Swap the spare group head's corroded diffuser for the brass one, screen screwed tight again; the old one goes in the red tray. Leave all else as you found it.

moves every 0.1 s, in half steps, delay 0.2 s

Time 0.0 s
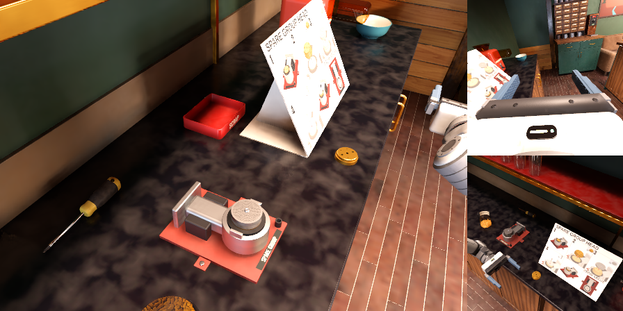C540 R615588398549508587587504451110e640508337

hold
B502500501
B508500503
B516500506
B523500511
B530501516
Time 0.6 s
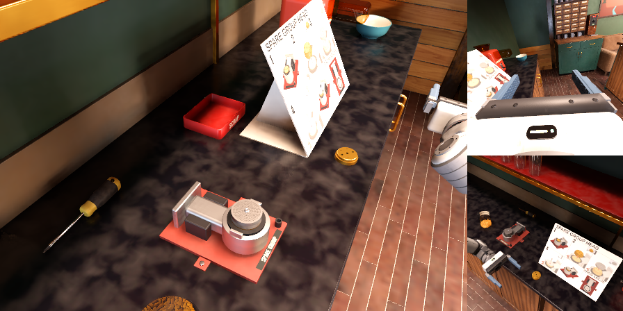C540 R614588399549508587587504451110e639508338

B537501520
B543501521
B547501523
R500500500 B550502526
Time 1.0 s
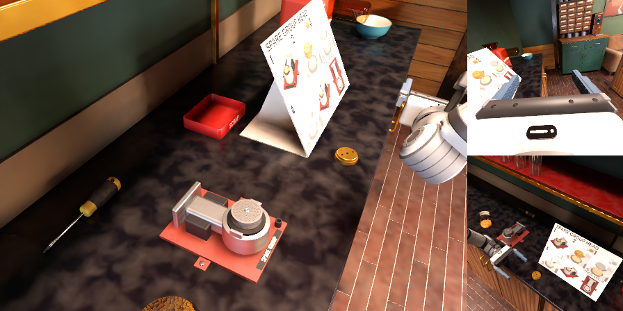C540 R601588404547508588588504453110e629508344

B552503527
B552503526
B550503524
B547504521
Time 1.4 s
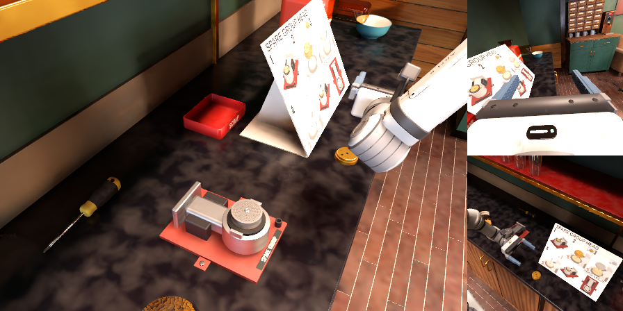C540 R579588411541508591591504458110e612508352

B543504517
B538505511
B531505505
B523505499
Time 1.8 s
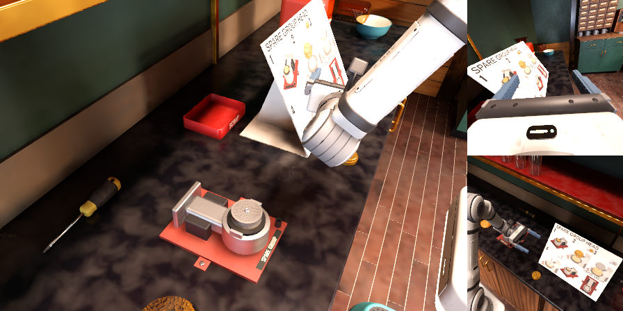C540 R556588416534508594594504465110e591508360

B515506493
B507506492
hold
hold
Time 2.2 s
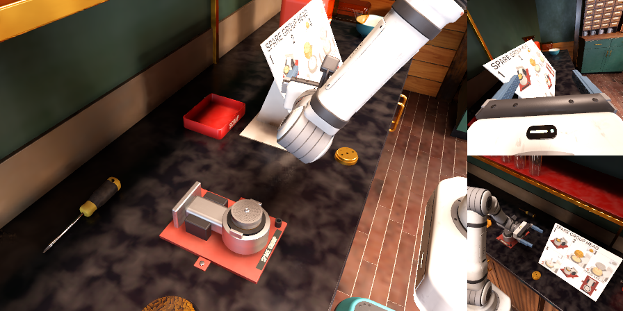C540 R549588418533508594594504467110e585508363

hold
hold
hold
R469522491492524525460 B500500500
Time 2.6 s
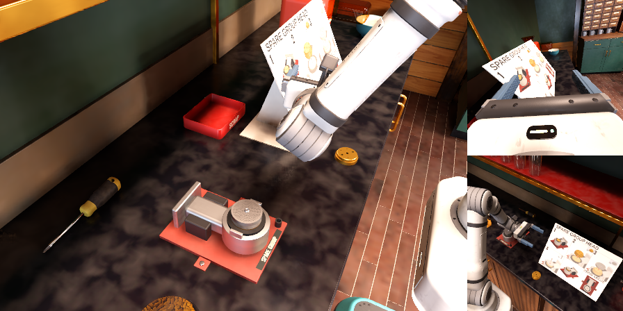C540 R550588419534508594594504466110e585508363

R436544480485548551460
R412556475484560563460
R414554474486562563460
R420550472488564561460
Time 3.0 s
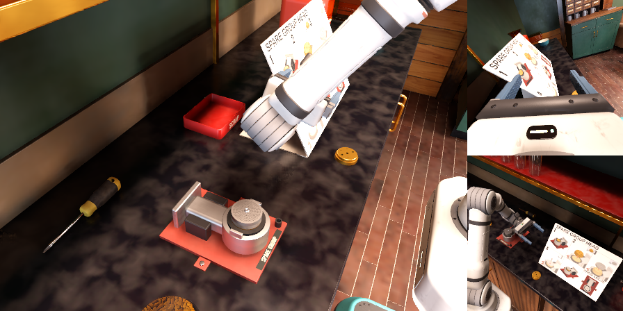C540 R541594416550523584581521446096e579512364

R414552472488566559465
R410552471491570555500
R408546471491572553500
R407542469491574549500
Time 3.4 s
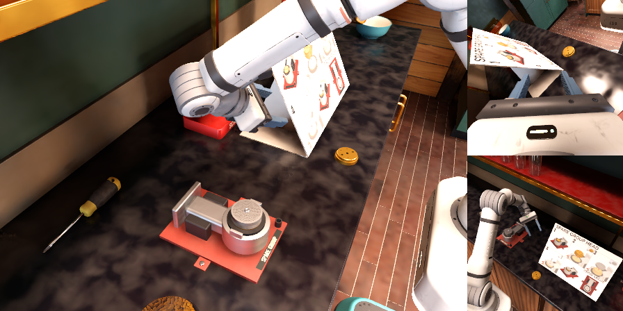C540 R523605410566554552533542415060e565523369

R404538471492578545500
R400534470490580541500
R398530472488580539500
R396524472487582535500
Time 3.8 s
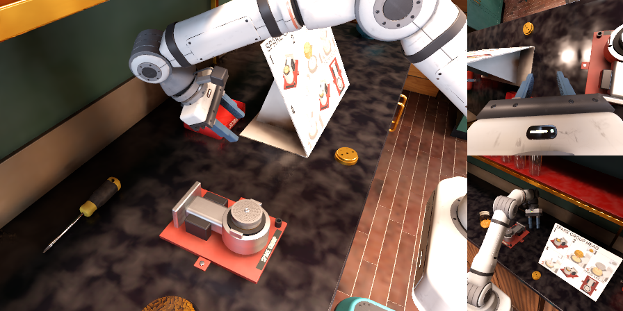C540 R500614404560580508462537415048e552539380

R392520472485584533500
R390518473481584528500
R388514473478584524500
R386512475472584521500
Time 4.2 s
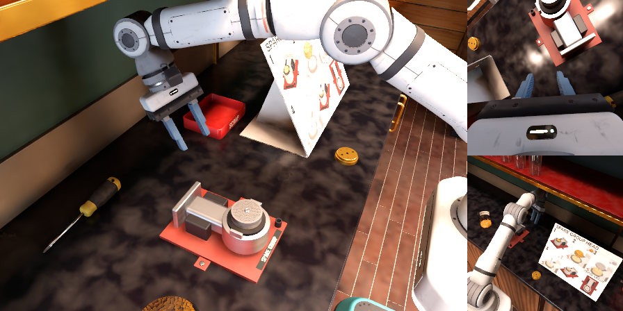C540 R480618399537589475419518445048e547549386

R384512475468584519500
R384510477464582517500
R389508479460578514500
R415516486463566510500
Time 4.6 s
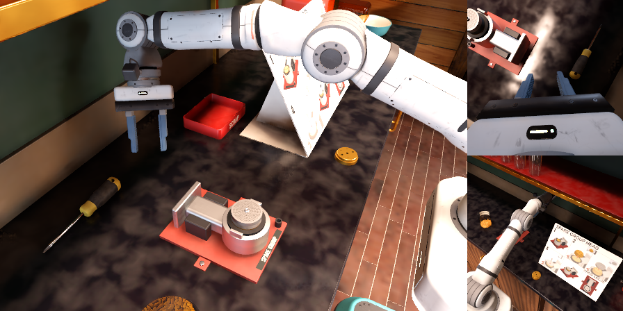C540 R457621394501584446400500499048e544561394

R446524493467552507500
R470522495477534506500
R482514496485522505500
R490508497492512503500
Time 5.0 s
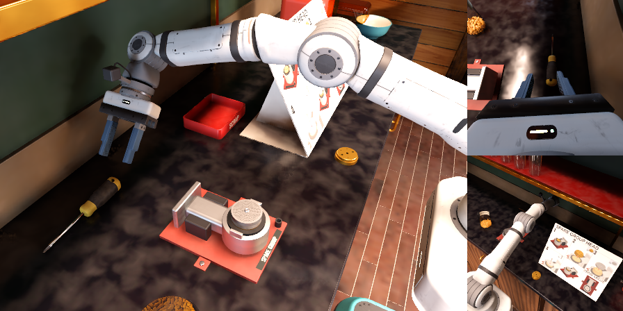C540 R440625392468567434410499543048e544565397

R496504500496506502500
hold
hold
hold
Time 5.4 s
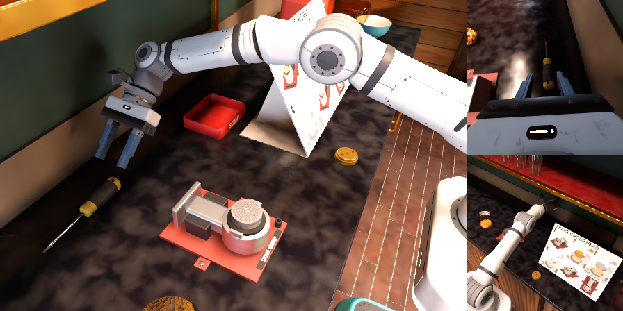C540 R439626392463564433412500548048e544564398

R495522493
R489544487
R486558483
R483554484
R487552485
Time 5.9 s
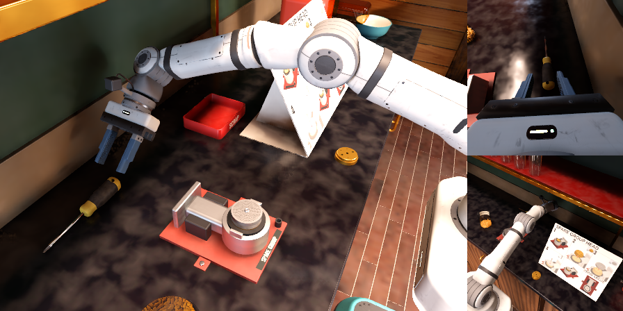C540 R438632390463564433412500548048e542569397

R489546489
R495534493500502500500
R498520498
R500512500
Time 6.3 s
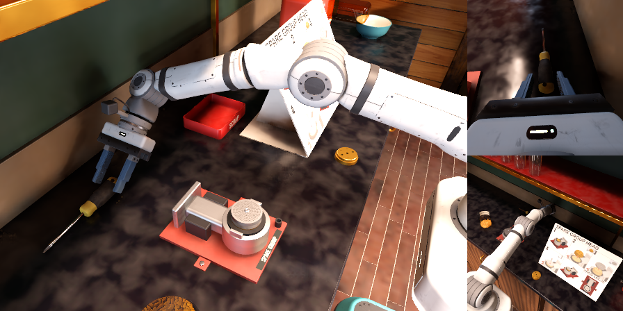C540 R435642388463564433412500548048e540576396

hold
R500502500
R502500500
R502500500500500500460
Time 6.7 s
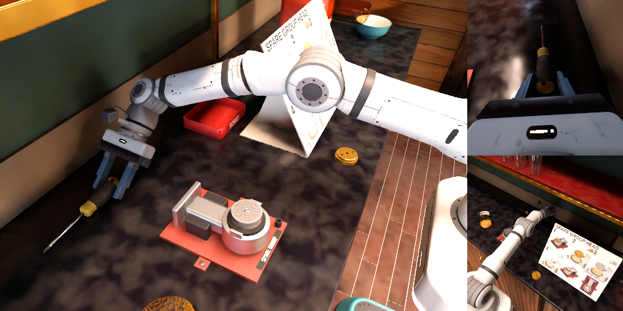C540 R435645387463564433413500549048e539578396

R500500500500500500460
R500500500500500500460
hold
R500500500500500500463
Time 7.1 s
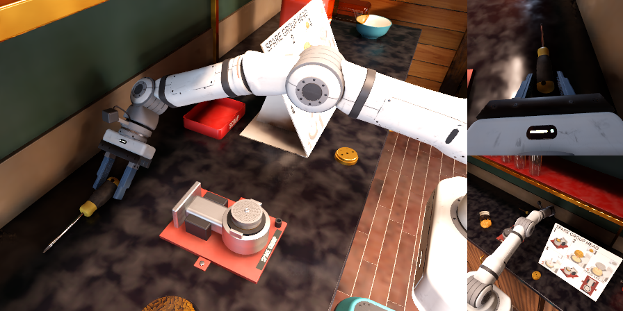C540 R435645387463564433413500549047e539578396

hold
hold
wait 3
R498462500512496497500
R498426498528494497500
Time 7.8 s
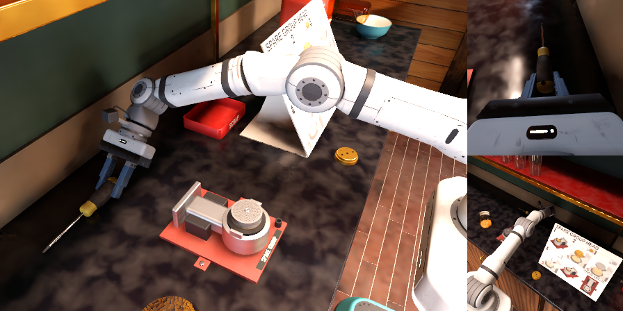C540 R435645387463564433413500549033e539578396

R515404485546488502500
R541410472560484508500
R558416457567482511500
R569422446567484511500
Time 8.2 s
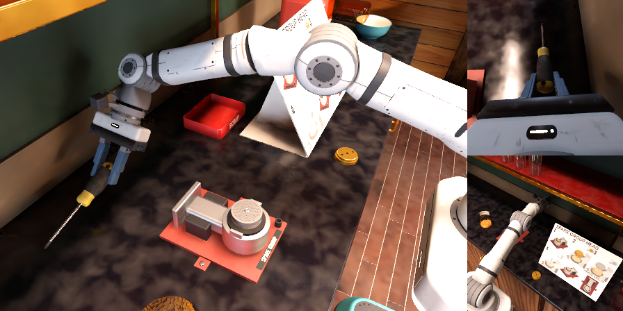C540 R437632386466579448410489542033e541566391

R574430439567486511500
R577434433566488508500
R578440425564492508500
R578448419562494506500
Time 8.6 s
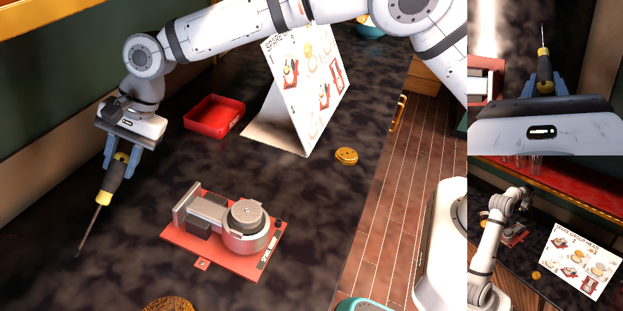C540 R453615372464593492408466518033e560527369

R579458415560494504500
R577464411558496502500
R575468407559496496500
R574472403559494490500
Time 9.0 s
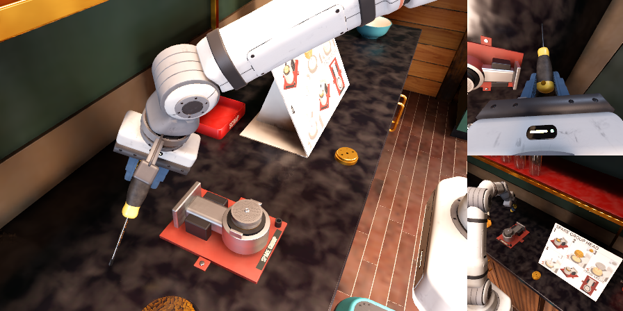C540 R469605355461587529408460497033e575515352

R568478400556488479500
R562488401553482469500
R547510412548476464500
R531530427539476468500
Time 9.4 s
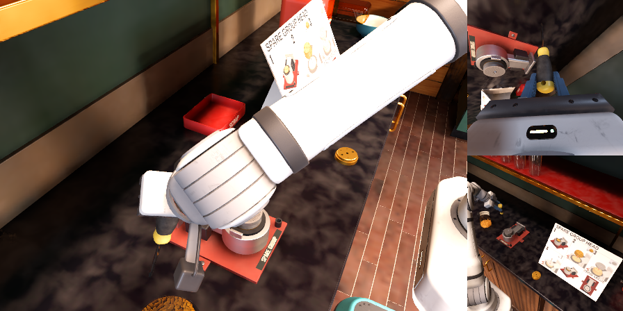C540 R481600337466576556406475478033e578516340

R514534457524484478500
R506528484
R502516500
R500512502
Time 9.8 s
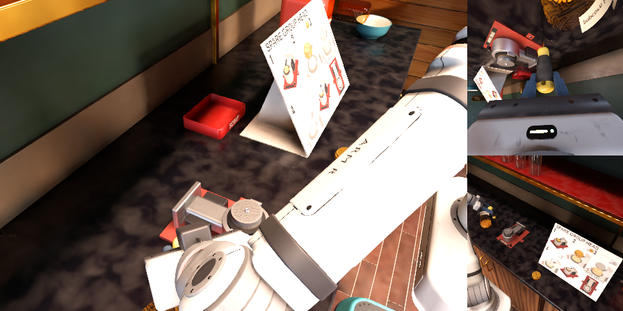C540 R486605324472567568408500462033e574523328

hold
R498512502
hold
hold
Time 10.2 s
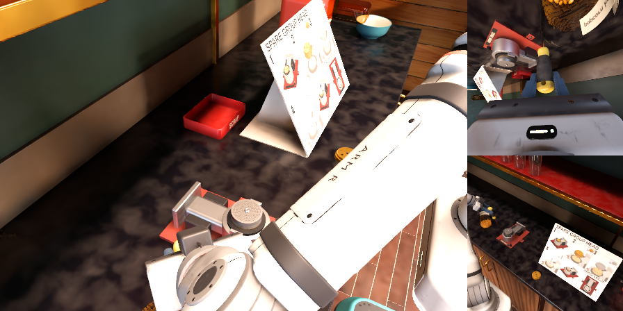C540 R486606324471567569408500462033e573524327

R500512502487500493500
R500512502473500487500
R502514504458500480500
R502514502450500477500
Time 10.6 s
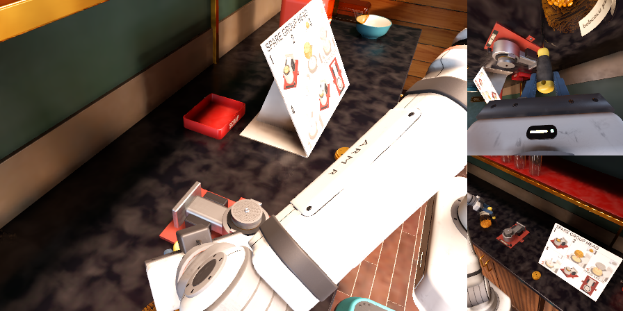C540 R486606324473571565408500461033e574523327

R500514498446500475500
R502514496446500473500
R500512498452500477500
R500512498464502482500
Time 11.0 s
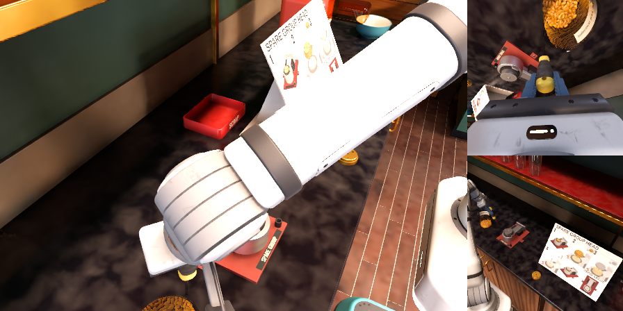C540 R487607324484592537408500461032e575519336

R500510498477502490500
hold
hold
R500496500
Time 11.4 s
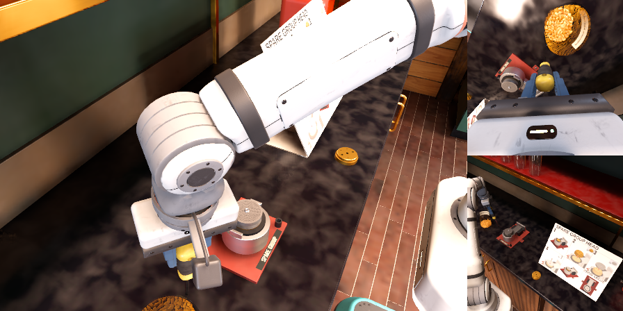C540 R487607323493598517408500461032e573518342

R500480500498498498500
R499448506496492498500
R503418512496484496500
R515406532496478496500
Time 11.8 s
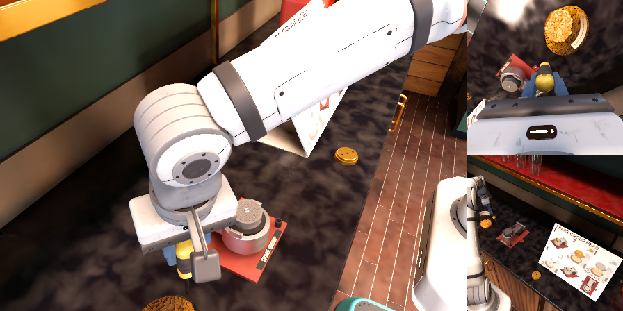C540 R487605323494599516408501460031e574518342

R529408551496476496500
R542414568494476495500
R549422577494474495500
R552436583494474495500
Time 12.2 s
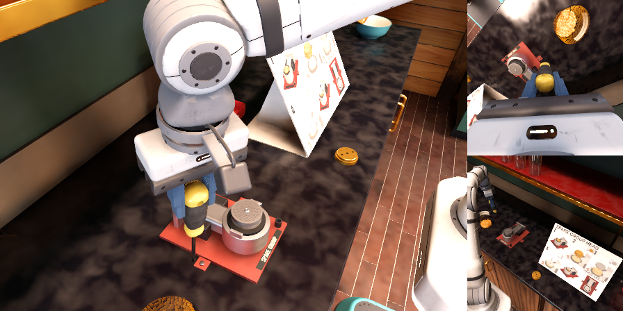C540 R491586331494599512416501446031e581512348

R558448588494474495500
R562466590494474495500
R558488586496476498500
R539512558498482500500
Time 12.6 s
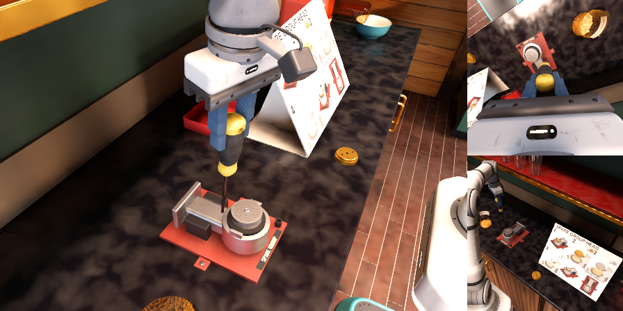C540 R504573351495600505429500429031e598503359

R516526526498488500500
R502526504500492498500
R498518502
R502508502500498500500
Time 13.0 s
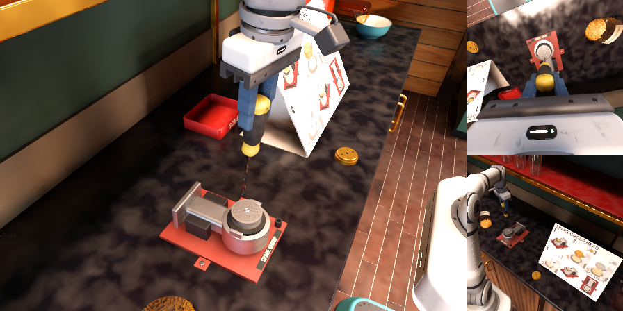C540 R509576358495600503436499423031e604501361

hold
hold
hold
hold
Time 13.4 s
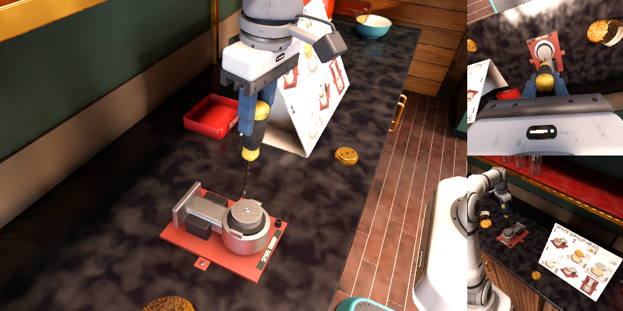C540 R509578359495600503437499422031e603501361

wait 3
R500500500
hold
hold
R500512502494502495500
R499524506491504489500
R499526506493502491500
R500516502
R502506500
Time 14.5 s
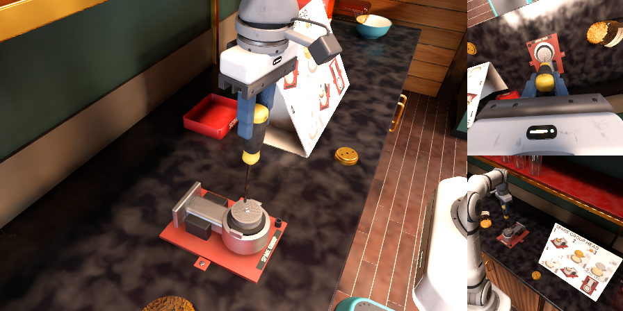C540 R509581359500600499436499423031e600502362

R502504500
R500506500
R500508500
R500508500
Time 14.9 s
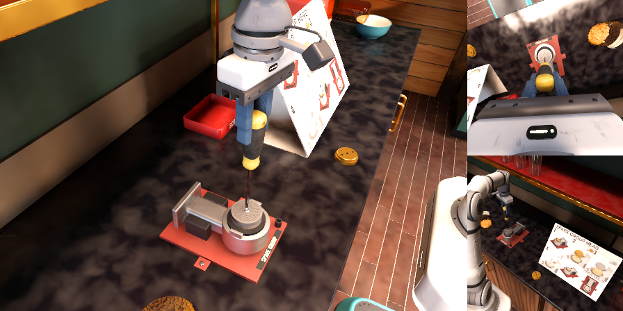C540 R509583359500600498436499423031e600502362

R500508500
R500508500
hold
R498510500
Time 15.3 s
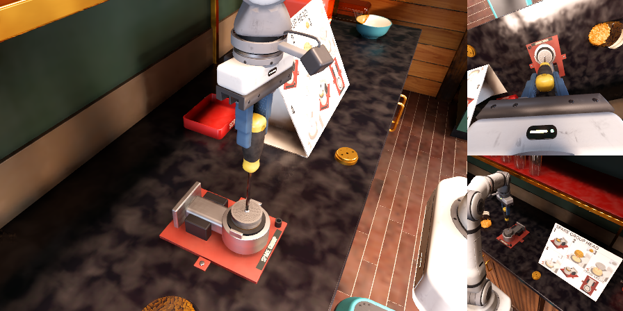C540 R509584359500600498436499423031e599502362

hold
hold
hold
R498508500500456500500
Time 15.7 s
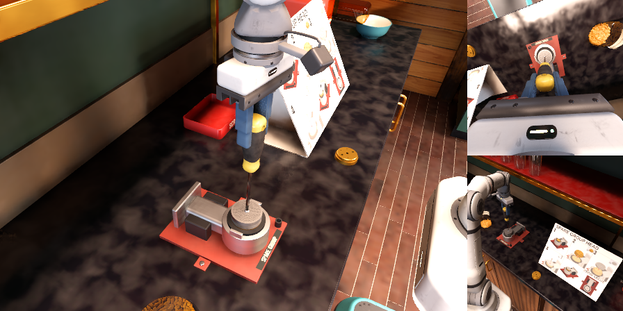C540 R509584359500600498436499423031e599502362

R498508500502410500500
R498508498502388498500
R500506498502388498500
R500506498502386498500
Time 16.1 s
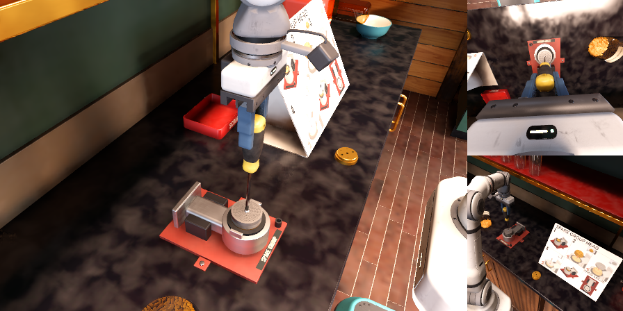C540 R509584359501600499462499407031e599502362

R500506498502386498500
R502506498504386498500
R502506498504386498500
R502506500502386498500
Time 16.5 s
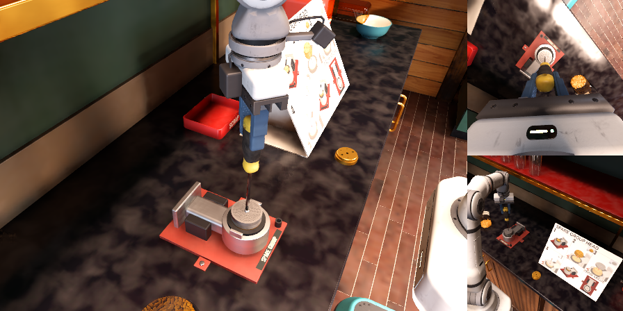C540 R509584359501600501541500409031e598503361

R502506500502386498500
R502506500504386500500
R504506500504386500500
R502506502504388500500
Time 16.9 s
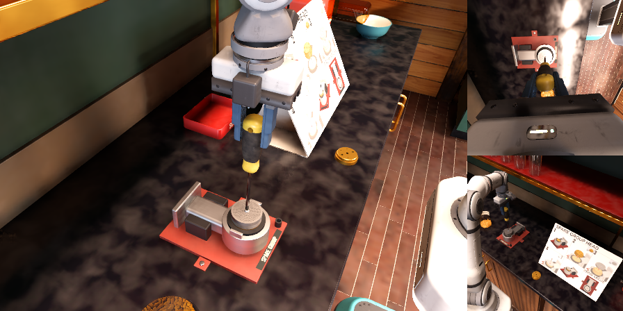C540 R510584358500600502595500468031e599502361

R502506502502388498500
R500506502504386498500
R502506502504386500500
R502506504502386500500
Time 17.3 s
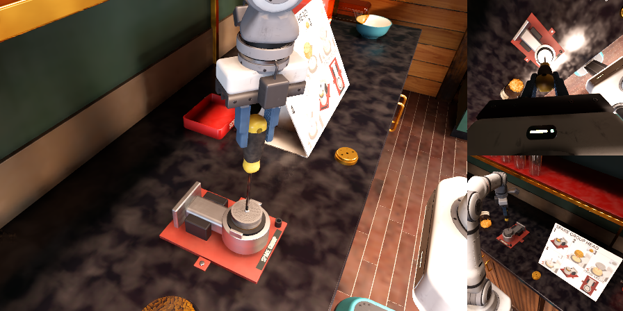C540 R510584358498600503583500555031e601501361

R500506504502394500500
R498506502502432498500
R498506502502472500500
hold
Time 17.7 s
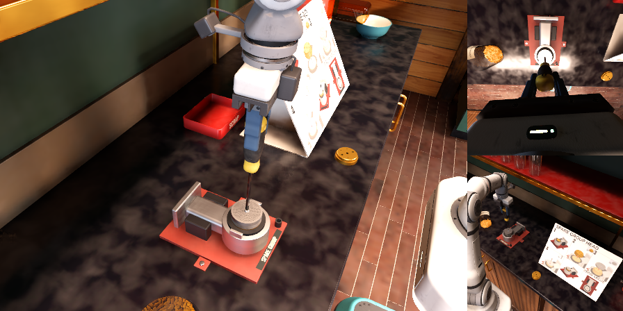C540 R511584359496600501522500598031e602501361

R500506502
R500504500
R500496498
R502488498502508500500
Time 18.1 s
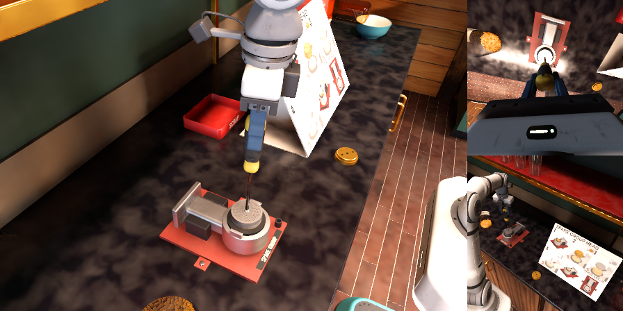C540 R511584359496600501517500599031e603501362

R502488496500548502500
R502492496498592502500
R500498498498614502500
R498500498498618502500
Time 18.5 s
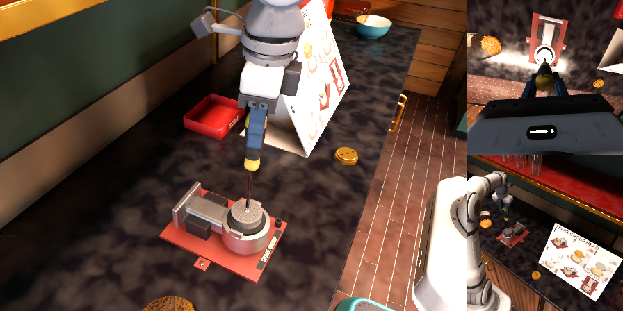C540 R511583358496600502530499595031e604501361

R498500498498618502500
R498498498496618502500
R496500500496618502500
R498500502498618502500
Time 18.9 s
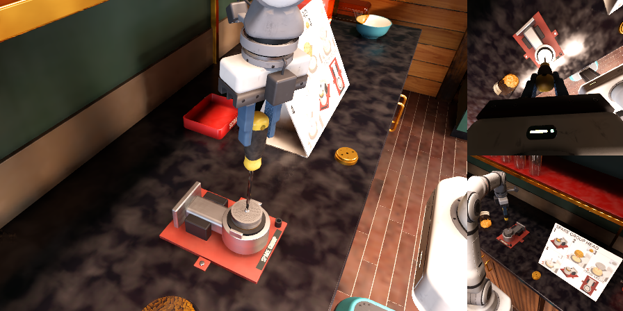C540 R511583358497600504591501542031e603501361

R498500502498618500500
R498498500498618502500
R498498502498620502500
R500498502498620502500
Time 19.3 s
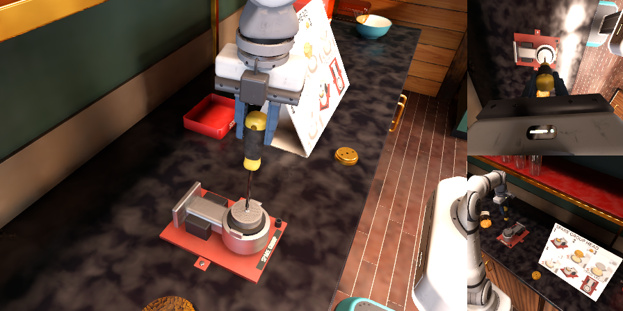C540 R510583358499600503587502450031e601502361

R500500502496618502500
R500500502496618502500
R500500502498618502500
R500500502498618502500
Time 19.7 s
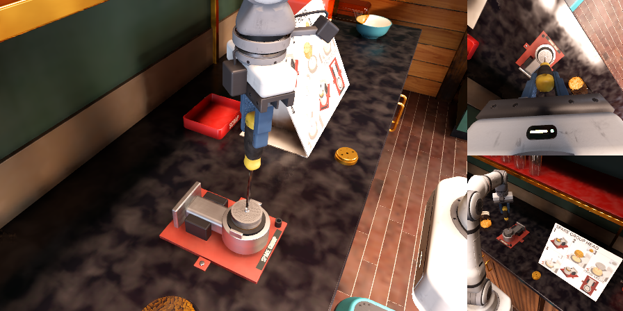C540 R510582358500600501519501402031e600502361

R500500502498618502500
R502498502498620502500
R502498502498620502500
R504500502496618502500
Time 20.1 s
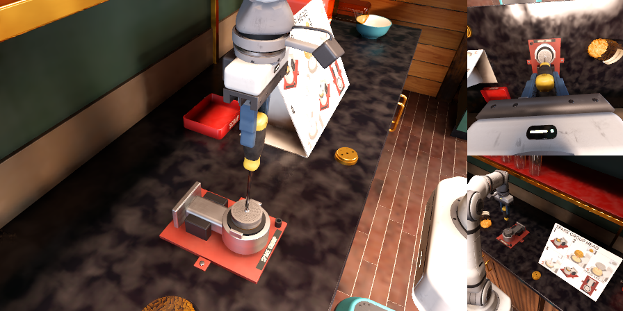C540 R510583359500600500438500421031e600502362

R504500502496618502500
R502502500498610502500
R502508500500572502500
R500514500
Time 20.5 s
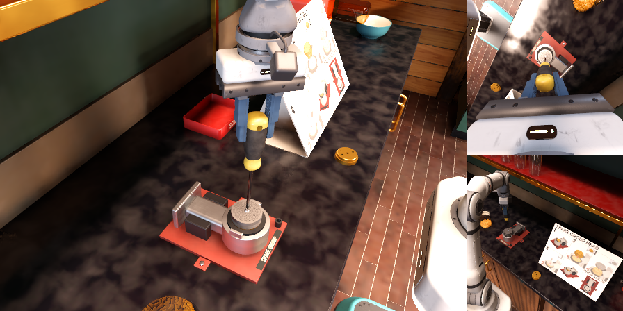C540 R510583359498600498400498495031e602501362

R500512500
hold
hold
R498506500500452498500
